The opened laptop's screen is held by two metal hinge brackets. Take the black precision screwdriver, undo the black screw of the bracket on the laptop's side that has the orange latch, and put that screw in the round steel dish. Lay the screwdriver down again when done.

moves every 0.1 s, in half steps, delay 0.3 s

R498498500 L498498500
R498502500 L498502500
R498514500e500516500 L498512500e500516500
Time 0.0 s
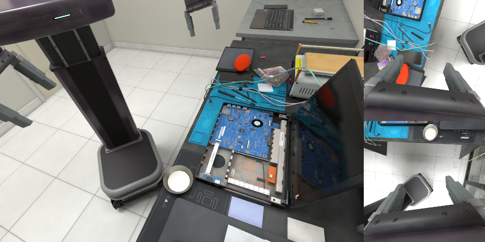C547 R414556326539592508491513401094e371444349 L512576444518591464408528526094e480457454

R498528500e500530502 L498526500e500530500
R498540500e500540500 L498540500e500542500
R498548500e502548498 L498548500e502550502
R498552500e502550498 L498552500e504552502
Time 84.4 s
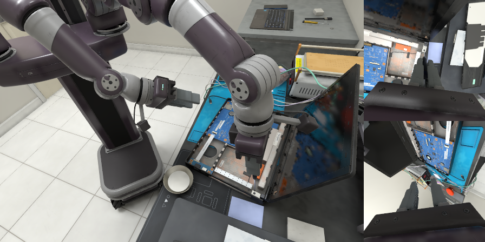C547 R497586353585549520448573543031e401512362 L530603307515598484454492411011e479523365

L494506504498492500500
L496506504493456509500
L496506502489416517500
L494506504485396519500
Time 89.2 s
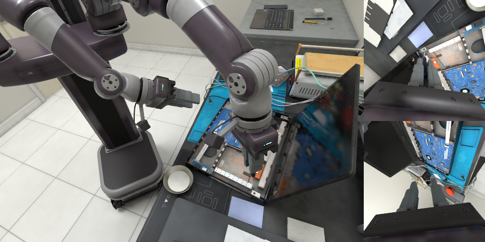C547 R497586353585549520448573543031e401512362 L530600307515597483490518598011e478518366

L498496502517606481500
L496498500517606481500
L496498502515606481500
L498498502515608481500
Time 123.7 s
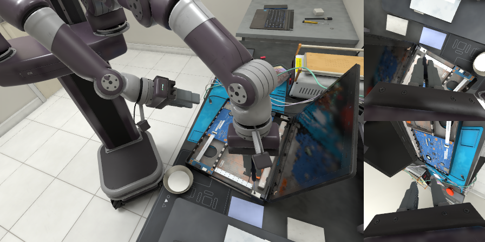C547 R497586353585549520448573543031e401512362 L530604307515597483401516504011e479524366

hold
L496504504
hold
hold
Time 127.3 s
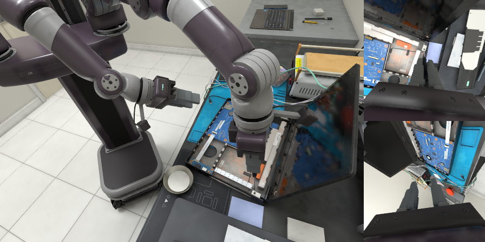C547 R497586353585549520448573543031e401512362 L530600307515598484456492411011e478520366

L498496502
hold
L498498502
L498504500
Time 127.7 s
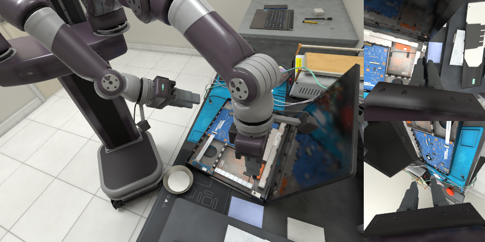C547 R497586353585549520448573543031e401512362 L530601307515598484454492411011e478521365

L498510500
L498510500
L500506502
L498506502
L496506504498492502500
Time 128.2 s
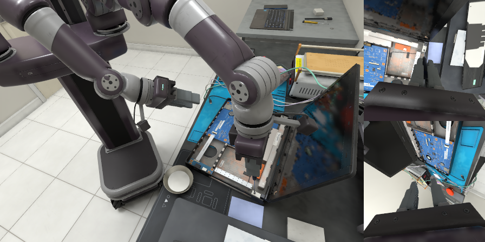C547 R497586352585549520448573543031e401512362 L530603306515598484454492411011e479524365

L496506506493456509500
L494506506487416515500
L496506504487396519500
L496506504487392521500
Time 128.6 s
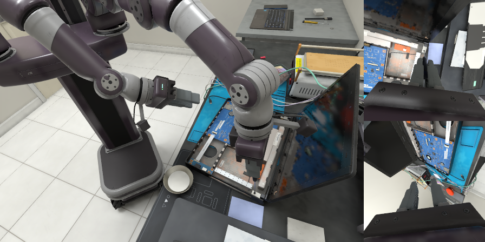C547 R497586353585549520448573543031e401512362 L531604306515597483460490409011e479524366

L496506506485392521500
L494506504485390519500
L494506506485392519500
L496506506485392521500
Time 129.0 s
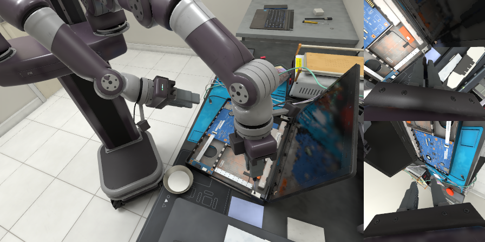C547 R497586352585549520448573543031e401512362 L531604307515597483536478409011e479523366

L496506504485392521500
L496506504487392521500
L496506506485392521500
L494506506485392519500
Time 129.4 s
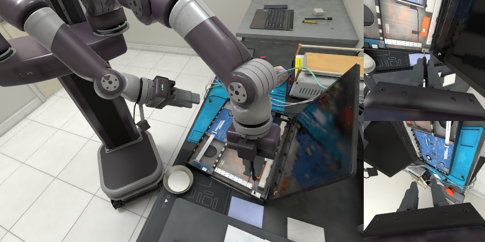C547 R497586353585549520448573543031e401512362 L531604307515597482593480468011e479523366

L494506504487390519500
L496506504487390521500
L496506506485392521500
L494506506485392519500
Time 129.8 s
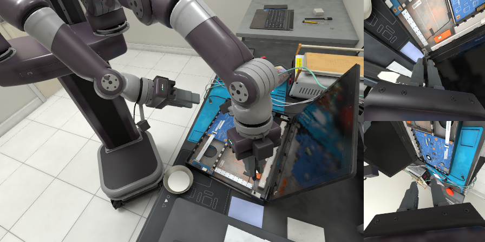C547 R497586353585549520448573543031e401512362 L531604307515597482588495547011e479522366

L494508506485392519500
L496506504487392521500
L496506504487392521500
L494508504485392519500
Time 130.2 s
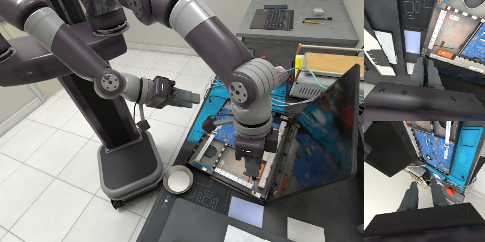C547 R497586353585549520448573543031e401512362 L530604307515597482525513596011e479522366

L494508504485392519500
L496506506485392521500
L496506504487394521500
L496506504487392521500
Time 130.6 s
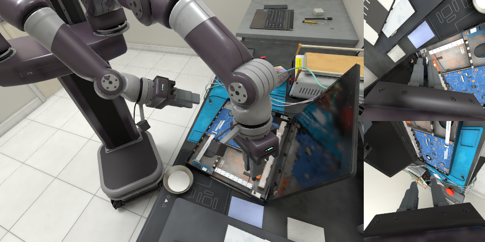C547 R497586353585549520448573543031e401512362 L530604307515597482446523581011e479522366

L494506502487390519500
L496506504487398519500
L496504504493438513500
L498504502498476506500
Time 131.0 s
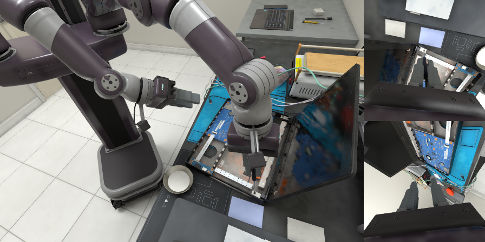C547 R497586353585549520448573543031e401512362 L530604307515597482405519524011e479523366

hold
hold
hold
L494484506
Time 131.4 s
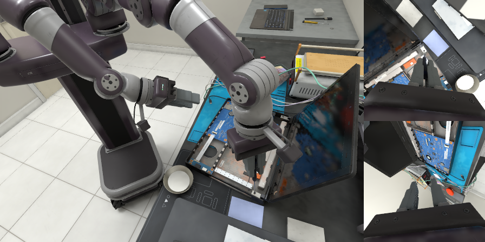C547 R497586353585549520448573543031e401512362 L531604306514598483404510475011e479524365

L493468509502508498500
L494470504507546491500
L494484504513586485500
L496496504515602483500
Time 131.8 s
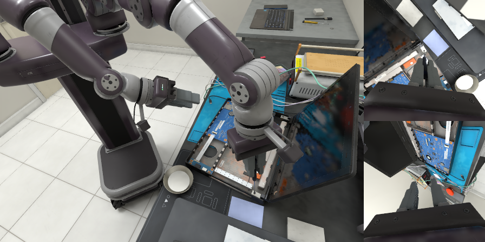C547 R497587352585549520448573543031e401512362 L531602307515597483403510476011e479520366

L496498502515604481500
L496498502515606481500
L496496504515608481500
L498496502517606483500
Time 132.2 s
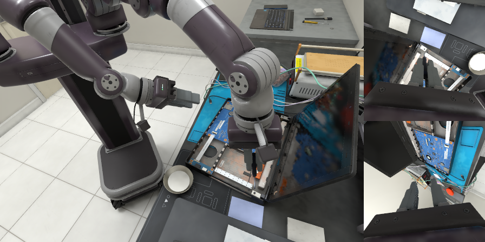C547 R497586353585549520448573543031e401512362 L530600307515598484410520538011e478518366

L498496502517606481500
L498498504515608481500
L498498504515608481500
L496498502517606481500
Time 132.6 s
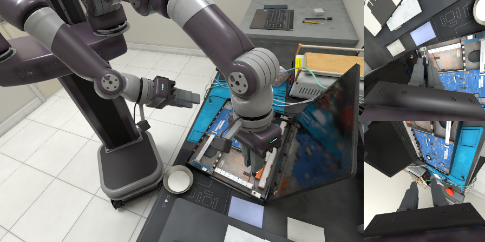C547 R497586353585549520448573543031e401512362 L530599307515598484469520593011e478518366

L498496500517606481500
L498496502515606481500
L498498502515606481500
L496498500517606481500
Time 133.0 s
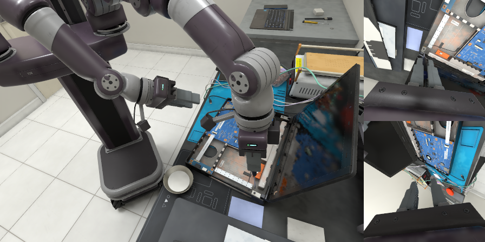C547 R497586353585549520448573543031e401512362 L530600308515597483550507586011e478518366

L498496500517608481500
L498496502515606481500
L498496502515606481500
L498496500517608481500
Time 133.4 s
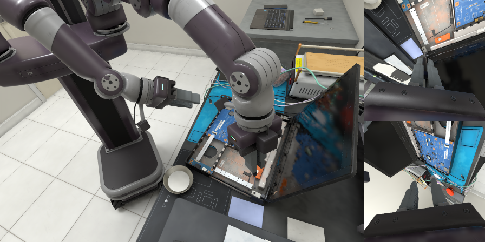C547 R497586353585549520448573543031e401512362 L530600307515598483597489523011e479519366

L496498498517608481500
L496498500515606481500
L496498502515608481500
L496496502515608481500
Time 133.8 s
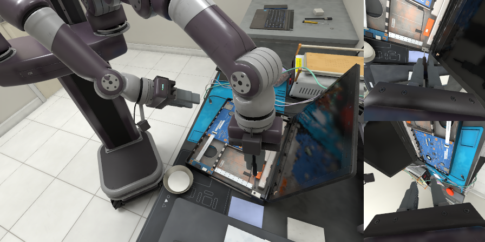C547 R497586353585549520448573543031e401512362 L531599307514598484581479445011e479520366

L496496500515606481500
L496496500515608481500
L498498502513600483500
L496504500509562487500
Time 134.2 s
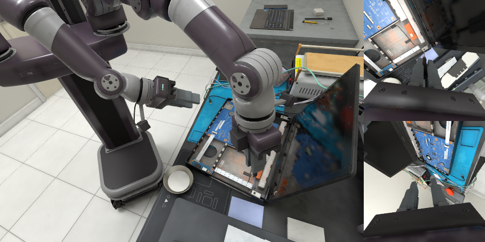C547 R497586353585549520448573543031e401512362 L530599307514598484512482402011e478519366

L498510500504522496500
L500506500
hold
hold
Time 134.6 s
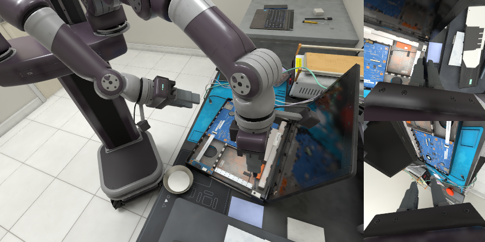C547 R497586353585549520448573543031e401512362 L530600307515598484455492411011e479521366

L496498502
hold
L496504500
L496510500
L496510500
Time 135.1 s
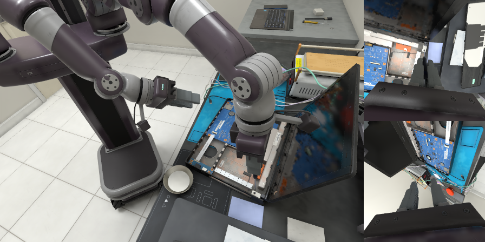C547 R497586353585549520448573543031e401512362 L531601307514598484454492411011e479522366

L498508500
L498506502
L494508504498492500500
L494510506492454507500
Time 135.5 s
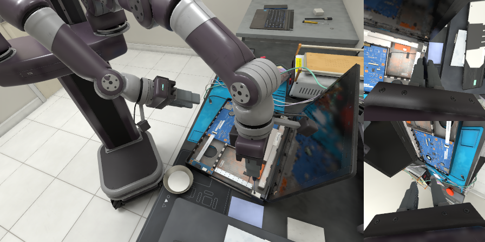C547 R497586352585549520448573543031e401512362 L531604306514598484454492411011e479524365

L494506504489416515500
L496506504487398521500
L494506506485394521500
L496506506485392521500
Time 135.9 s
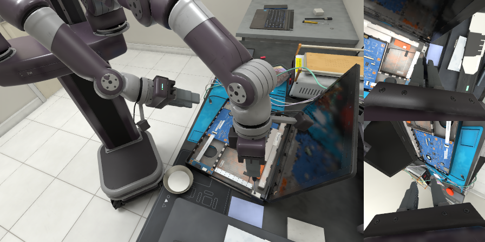C547 R497586353585549520448573543031e401512362 L530604307516597482486485402011e479523366

L494506506485392521500
L494506506485392521500
L494506504487394521500
L494506504487392521500
